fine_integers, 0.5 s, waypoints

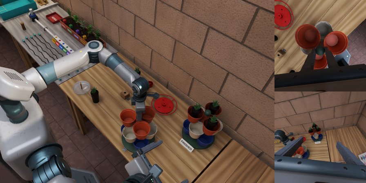R 408 -472 659, 80 18 -57, 2 -96 -29, 128. L 580 -52 265, 0 1 -100, -50 -87 -1, 34. Base. Camera 151 -647 1340, 37 53 -76, 84 -55 2
40835,-47190,65941,-25606,1707,-12945,12800,58029,-5178,26498,-30294,8107,12,3435,0,0,0

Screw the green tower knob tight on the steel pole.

40885,-47258,65899,-25606,1705,-12953,12800,58210,-5424,26486,-20380,23812,45,0,12,-3,-2
